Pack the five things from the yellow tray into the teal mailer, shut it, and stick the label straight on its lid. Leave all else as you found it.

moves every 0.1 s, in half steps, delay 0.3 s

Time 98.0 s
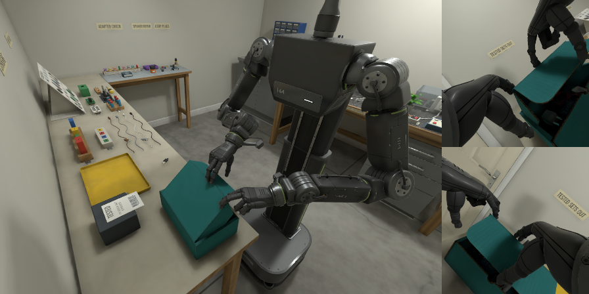C535 R503613373481594471438466430076t513495604i519584605m505583605r491533556l482532550e513603474 L513617345441581495580559514074t513505604i520420606m505417606r492466556l482467550e631601363

L443504454475530472500e419444415
L435512458475530474500
L433514459474530475500
Ri501497500m500499500 L430516460474532475500
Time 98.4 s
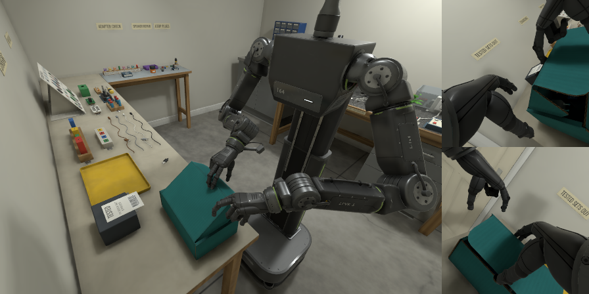C535 R503616372482594471437466430076t513496604i520584605m505584605r491533556l482532550e514603473 L508615336455589492589545493075t513505604i520418605m505417606r492466556l482467550e624592344

L430520462474532475500
Ri500497501 L429536471475530478500
L434556478477526480500
L446576492484518485500
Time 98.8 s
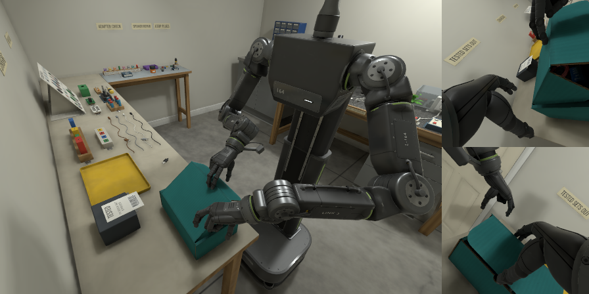C535 R503616372482594471437466430076t513496604i520584605m505584605r491533556l482532550e514604473 L497618329466593486591529471075t513505604i520417605m505417606r492466556l482467550e608584335

L463586504490510491500
Ri500497501 L483580509495504496500
Rm499499500 L495566511
L502542509
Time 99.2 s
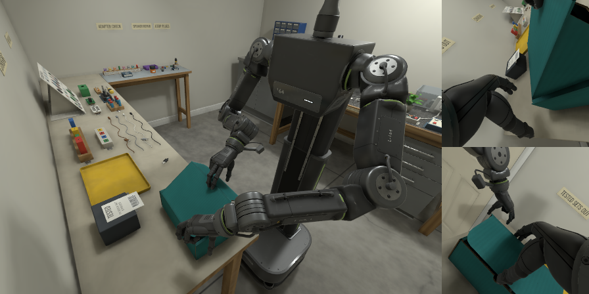C535 R503616372482594471437466430076t513496604i520584605m505583605r491533556l482532550e514604473 L486628325474594479589515456075t512505604i520417605m505417606r492466556l482467550e591580335

L503520505
hold
Ri500496500
hold
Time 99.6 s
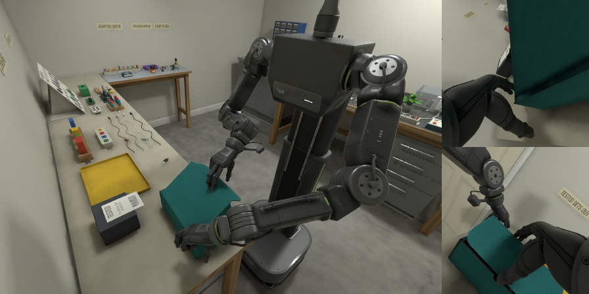C535 R503616372482594471437466430075t513496604i520584605m505583605r491533556l482532550e514604473 L485639326475594478588513455075t513505604i520417605m505417606r492466556l482467550e586583340

Rm501500500
Ri500497501
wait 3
R499500498t500506500i500499500m500494500 L507498506500502500500
R495500494498502501500t500512500m500488500 L510498509
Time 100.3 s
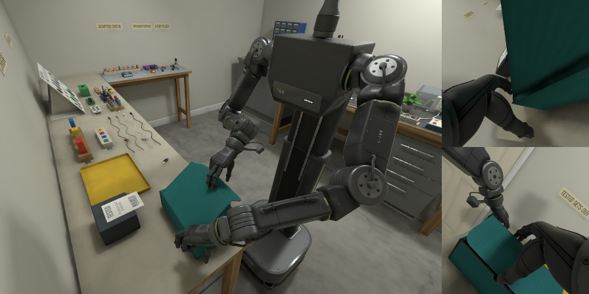C535 R503616372482594471437466430075t513496604i520583605m506583605r491533556l482532550e514604473 L485639326475594478588513455075t513505604i520417605m505417606r492466556l482467550e586584340

R491504489494502505500t500512500m500496500 L512498510
R487508488489502509500t500505500i500499500m500499500
R489512488483502516500t500503501i500496501m500498501r500500499 L505498506
R492512493475502522500t500506500i500492500m500494500r500501498l500501499
R495512494472502523500t501508500m500493500e518506524
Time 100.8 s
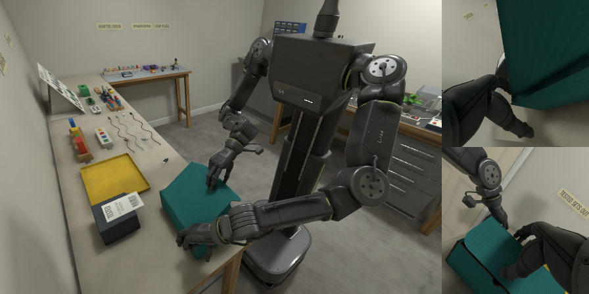C535 R502616370480593470437464431061t513506604i520582605m506577605r491533556l482532550e514604473 L486639327475594478588513454075t513505604i520417605m505417606r492466556l482467550e587584340

R497510497472502523500t501506500m500496500r500501498l500501498
R497510495475502522500t500506499i500497500m500495499
R497510497475502522500t500506499i500496500m500495499
R499512496472502523500t501506499i500496500
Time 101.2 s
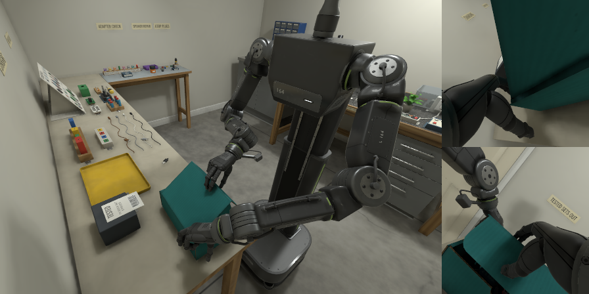C535 R500618368470586458441448437052t513509605i520575605m506573605r491534554l482533549e517605476 L486639327475594478588513454075t513505604i520417605m505417606r492466556l482467550e588584340

R499512498472500525500t501506500i500496500m500495500
R501512498474500524500t501507500i500495500m499494500
R501512498477500520500t501508499i500495500m499494500r500500499
R502508499483500514500t501506500
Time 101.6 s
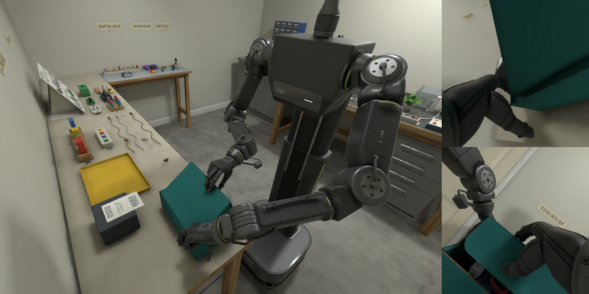C535 R499619367458574447448433447046t512513604i520572605m506570605r491534553l482534548e521606478 L486639327475594478588513454075t513505604i520417605m505417606r492466556l482467550e588584340

Rm500495500
hold
R500502500t501506499i500496500m500495500r500500499l500500499
Rt501507499i500495500m500494499
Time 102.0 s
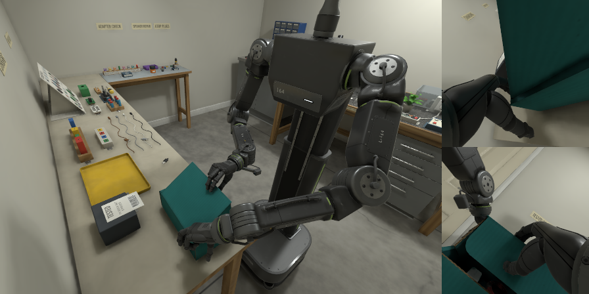C535 R499620367451562439456422456040t512516604i520569605m505568605r491534552l482534547e525607479 L486639327475594478588513454075t513505604i520417605m505417606r492466556l482467550e588584340

Rt501506499i500496500m500495499r500500498l500500498
Rt500503499i500498499m500496499r500501498
Rt500502500i500499500m500498500r500501499l501500499
R503508503498502501500t500501500r500500501l501500501
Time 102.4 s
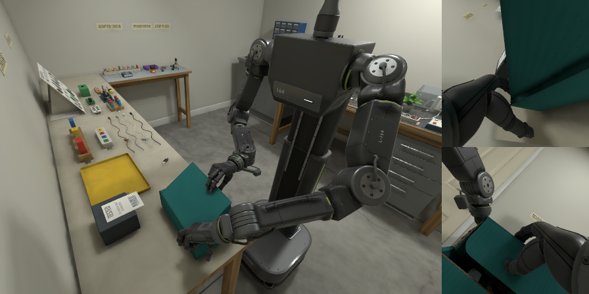C535 R499620367451561438457421456037t513517604i520567606m505566605r491534551l482534547e525607480 L486639327475594478588513454075t513505604i520417605m505417606r492466556l482467550e588584340

R510524507495502503500t499500500i499500500m500499500 L500498500
R514530508498502501500r500499502l500500502 L500498500500502500500
R512526508506500495500
R508512507517500486500i501500500r500500502l500500502
R505502506525498478500t500501500e496500501
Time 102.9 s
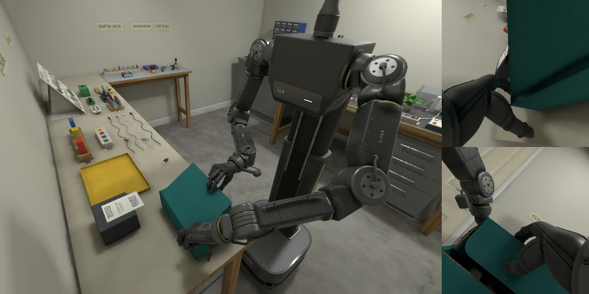C535 R499622367450560438457420458038t512516604i520568605m505566605r492535551l482534546e526607480 L486639327475594478588513454075t513505604i520417605m505417606r492466556l482467550e588584340

R505498506533498472500t500501500
R505502506536496469500r500500501
R508506507536496469500t501501500
R510512507533496472500t501496500i500498500m500501500r500500502l500500501
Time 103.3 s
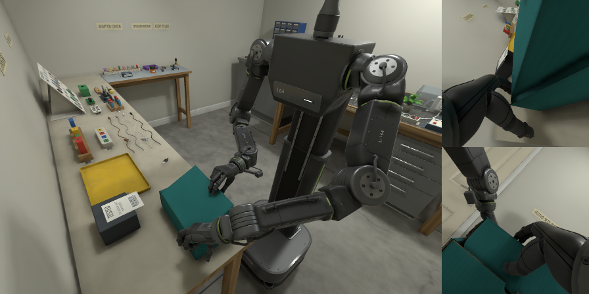C535 R501625368454567442452426452041t512514604i520568605m505567605r492534553l482534548e527608480 L486639327474594478588513454075t513505604i520417605m505417606r492466556l482467550e587584340

R512522508526498476500
R512534508518498482500t500497500i500499500
R510544507512498489500m500499500r500499500e497498497
R508546507i499498500
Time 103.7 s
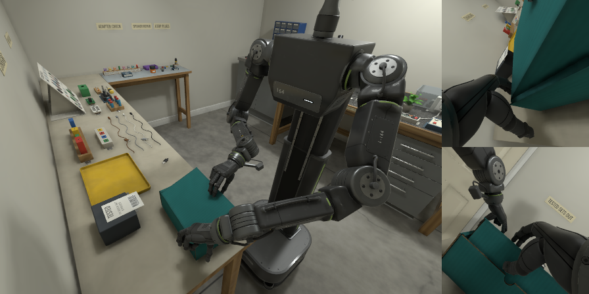C535 R502626369467584457442446439041t513515604i520568605m505567605r492534554l482534549e524607479 L486639327475594478588513454075t513505604i520417605m505417606r492466556l482467550e587584340

R505538506502500499500m501497500l501499500
Ri500499500
R503510503m500496500
Rl500500501
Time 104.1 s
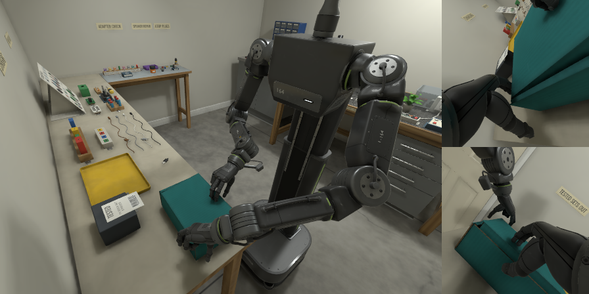C535 R504633370475590463439456434044t513512604i520568605m505569605r492534555l482534549e524607478 L486639327474594478588513454075t513505604i520417605m505417606r492466556l482467550e587584340

Rm500495500
Rm500494500
hold
Rm500494499
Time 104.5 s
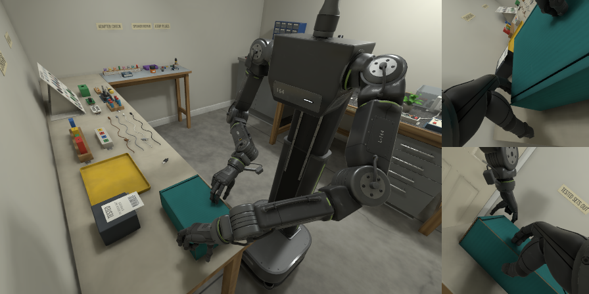C535 R504635371474590464439456434044t513512604i520567605m506570605r492533555l482533550e524607478 L486639327474594478588513454075t513505604i520417605m505417606r492466556l482467550e587584340

hold
R499496502t500503500i500497500m500494499 L500496500
R499478502t500505500i500495500m499494500 L497484489
R499456504i500495500 L492466479502498501500
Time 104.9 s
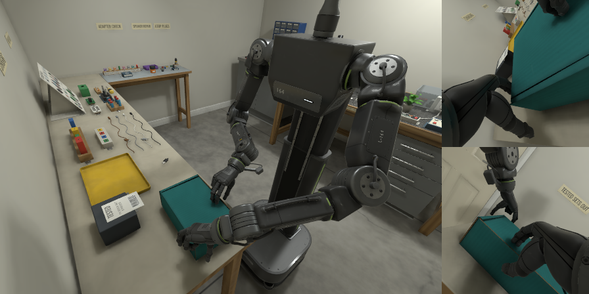C535 R504636371474590464439456434043t513512604i520567605m506568606r492533555l482533550e524607478 L486639327475594478588513454075t513505604i520417605m505417606r492466556l482467550e587584340

R490428514t500504500i500495500m500495500e474492505 L492438477511494505500
R479410529t500504500i500495500m500495500e459486517 L496416484521490508500
R462408551t500504500i500496500 L510410509530486511500
R449418572t500502500i500499500m500499500 L521412535536484513500
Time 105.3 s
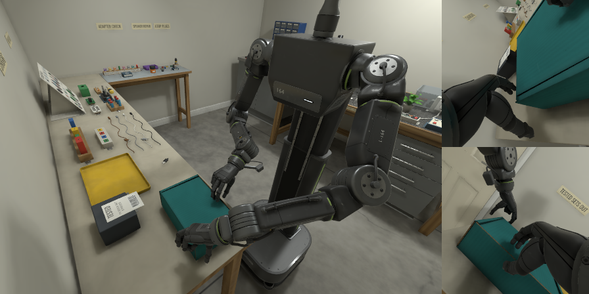C535 R504632371475590464439456434033t513516604i520562605m505562605r492533555l482533550e524607478 L485636325474594479588514454075t513505604i520417605m505417606r492466556l482467550e587583339

R439428584t500508498i499495499m500496499l500500499 L534430562538484513500
R436432589t500502500i500499500m500499500 L539446579538484513500
R436436587t500506499i500497499m500497499e438446582 L538464576532486512500
R440440582t500498501i500502501m500502501 L531474564527490508500
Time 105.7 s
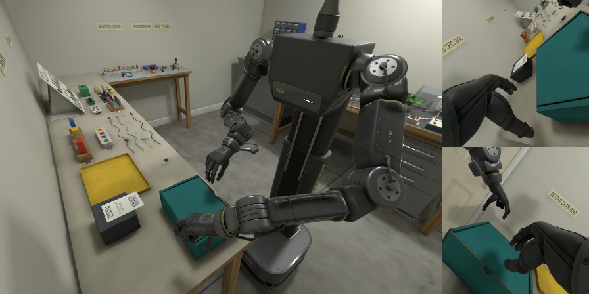C535 R497617380475590464439456434026t513520604i520558605m505557605r492533555l482533550e517604484 L487622327470595493590526465075t513505604i520417605m505417606r492466556l482467550e591581335

R451452567i500502500l500500501 L519486541
R464464550 L510492522508498502500
R479478527
R492490514
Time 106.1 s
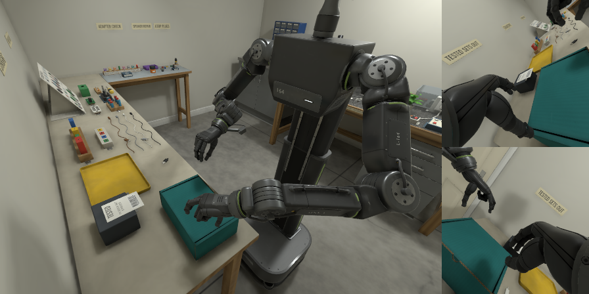C535 R488608393475590464439456434019t513524604i520555605m505555605r492533555l482533550e507596498 L492616338465593506590536476075t512505604i520417605m505417606r492466556l482467550e601584336

hold
hold
hold
Lt504497501i500497500
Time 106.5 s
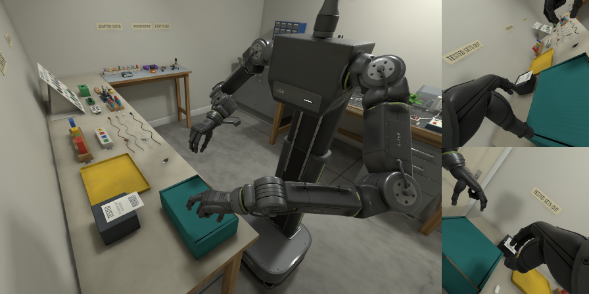C535 R483603399475590464439456434023t513522605i520557605m505557606r492533555l482533550e503590504 L493615340464593508590537478075t512505604i520417605m505417606r492466556l482467550e603585336

Lt528481500i501491497m500492499r500501504l500500501
Lt546457490i502476488m499481498r499494526l500501511
Lt543437473i502469480m499466489r495460544l493483534
R502498501 Lt514430461m498465482r495422528l486447532
Lt492448467m499479487r495423502l481432509
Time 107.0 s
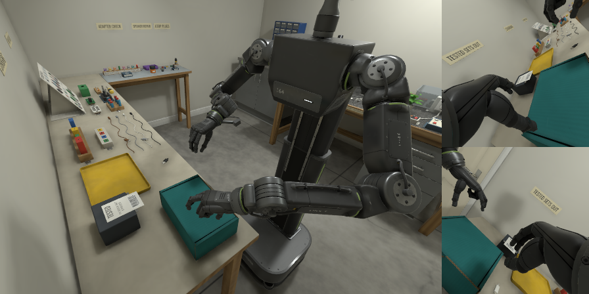C535 R483603399475590464439456434023t513522605i520557605m505557606r492533555l482533550e503590505 L493615340464593509590537478071t530495606i520411604m505412605r492467559l482467550e603585336

Lt483471482i500494493m499491492l489448489
Lt491492497i499499500m500499499l496478487
Lt495504505i495517514m499517511r500504503l501495496
Lt493517510i492546525m499557514r502541514l502514509
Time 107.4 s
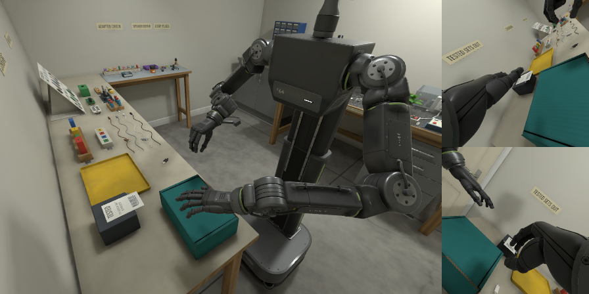C535 R483603399475590464439456434023t513522605i520557605m505557606r492533555l482533550e503590505 L493615340464593509590537478028t557420566i522383585m504376590r486391593l466410583e603585336

Lt484528509i493568519m501581486r505575496l509550510
Lt475536500i497556507m502566463r505570468l514565485
Lt476531494m502531462r503539456l512549466
Lt484521495i501511498m501507481r501510470
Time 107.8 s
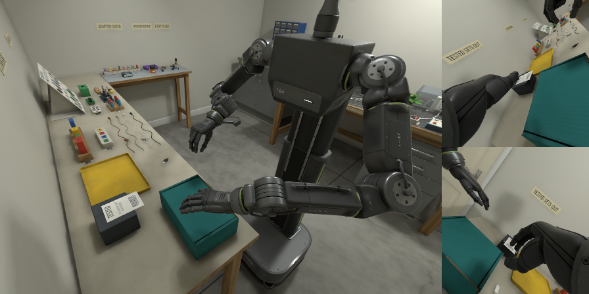C535 R483603399475590464439456434023t513522605i520557605m505557606r492533555l482533550e503590504 L493615340464593509590537478001t545425573i515410604m502414605r487410600l467408581e603585336

Lt492510496i500504499m501501493l503502485
Lt496504498i500504499
R502502499500498500500 Ll500500498
R509508492502490499500 Li501504499l500500499
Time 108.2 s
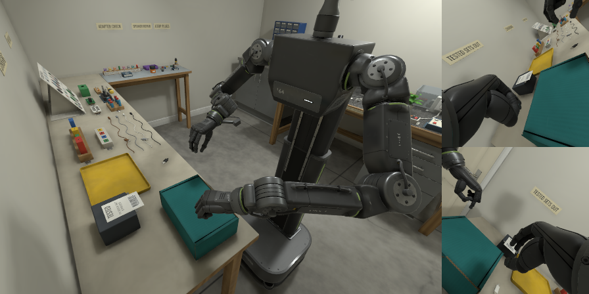C535 R483603399475590464439456434023t513522605i520557605m505557606r492533555l482533550e503590504 L493615340464593509590537478000t520460569i514455606m505463564r491466557l481467553e603585336

R520522477503476497500e500504492 Lt500501500i500502499
R531536459503460497500e505510485 Li500501500
R545544440499444498500e509516478
R553544426488434498500e509518471 L502500501
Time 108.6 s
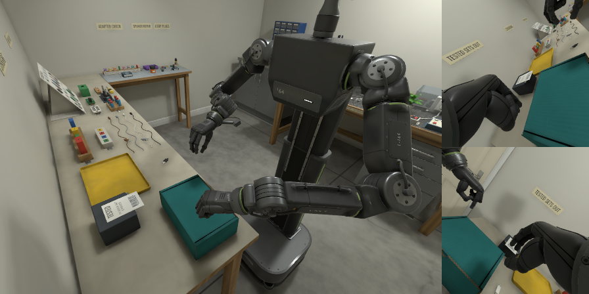C535 R484604398476590464441457432023t513522605i520557605m505557606r492533555l482533550e503590504 L493615340464593509590537478000t517462568i514459605m506463562r491466556l481467550e603585336

R552534417473430500500e508520465
R539516411453438503500e510524461
R509496413436458506500e511524455
R467480421425486513500e512524453
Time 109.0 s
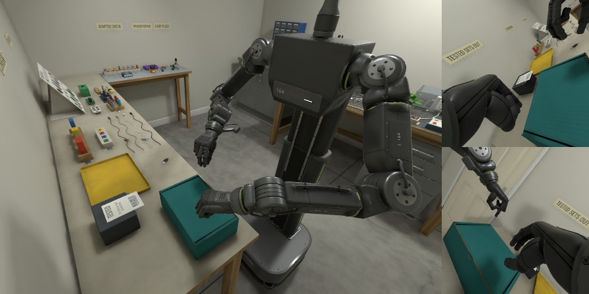C535 R491612387490590457465456417023t513522605i520557605m505557606r492533555l482533550e504592501 L493615340464593509590537478000t518463568i514459605m506463562r491466556l481467550e603585336

R420476439423518519500e512522452
R379486464431550521500e513520450
R349504495446576521500e514520452
R337528522467592519500e516518455
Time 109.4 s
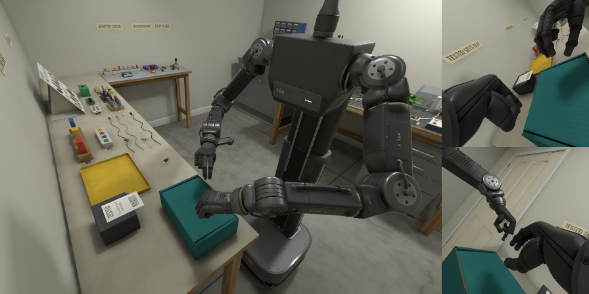C535 R492611372499569428486429431023t513522605i520557605m505557606r492533555l482533550e506596494 L493615340464593509590537478000t518463568i514459605m506463562r491466556l481467550e603585336

R344548547487596515500e517516457
R368558559503588511500e515512463
R401556558511572505500e513510470
R436542546511550503500e508508479
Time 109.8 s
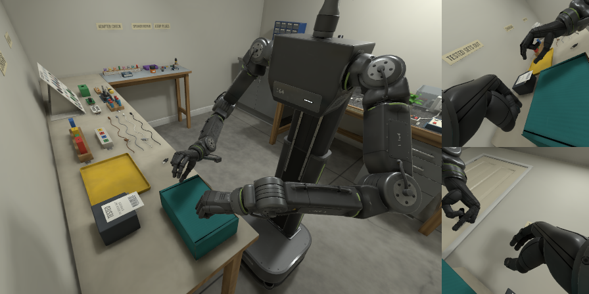C535 R467611371461544419475410464023t513522605i520557605m505557606r492533555l482533550e507599487 L493615340464593509590537478000t518463568i514459605m506463562r491466556l481467550e603585336

R467524528508530500500e506506487
R487510515
hold
R501500502
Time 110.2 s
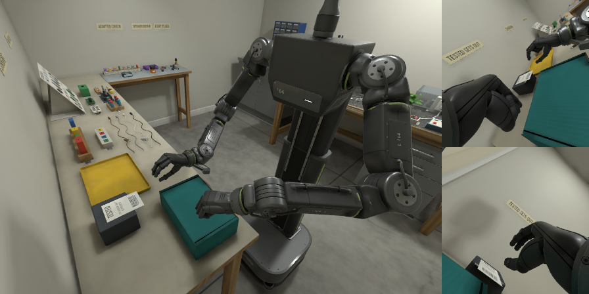C535 R450619380433545441466411471023t513522605i520557605m505557606r492533555l482533550e509600482 L493615340464593509590537478000t518463568i514459605m506463562r491466556l481467550e603585336

hold
hold
hold
R501496502e498506499 L502496501e497502495
Re499516504 Le498510493
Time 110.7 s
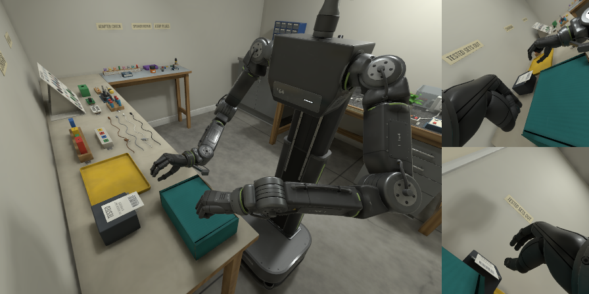C535 R449620381430546445464411471023t513522605i520557605m505557606r492533555l482533550e510601481 L493615340464593509590537478000t518463568i514459605m506463562r491466556l481467550e603585336

Re498528506 Le498518491
Re498536506 L501498502e497526491
R502498501e498540506 Le497530489
Re498538506 Le497528491
Re497532503 L500498500e496524493
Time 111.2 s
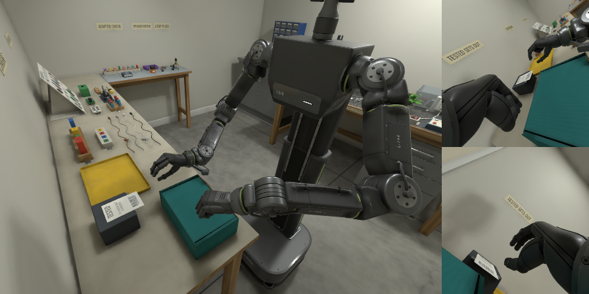C535 R449620381430546445464411472023t513522605i520557605m505557606r492533555l482533550e510603482 L493615340464593509590537478000t518463568i514459605m506463562r491466556l481467550e603586335

R502500501 Le495516494
hold
hold
R501498502
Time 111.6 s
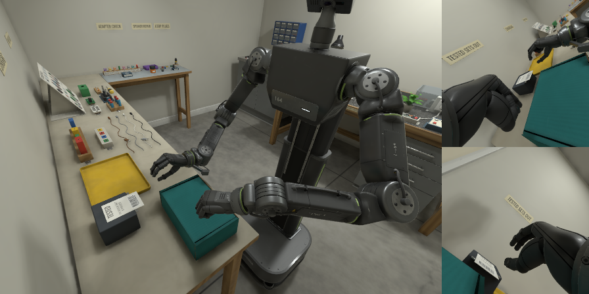C535 R449620381430546445464411472023t513522605i520557605m505557606r492533555l482533550e510609483 L493615340464593509590537478000t518463568i514459605m506463562r491466556l481467550e603591334

L501500502
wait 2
R493498504500492500500
R486498506500482500500
R474496509498470501500
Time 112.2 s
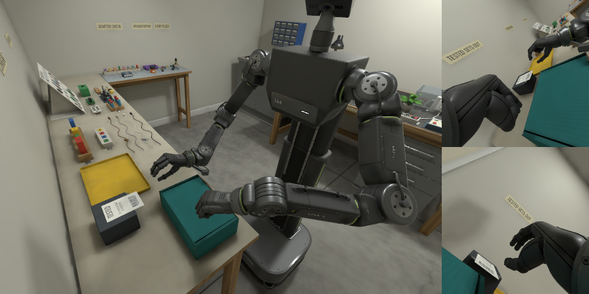C535 R449620381430546445464411472023t513522605i520557605m505557606r492533555l482533550e509611484 L493615340464593509590537478000t518463568i514459605m506463562r491466556l481467550e603592333

R467496513498462501500
R460500515500456500500
R456504514500454500500
R452520507501454498500
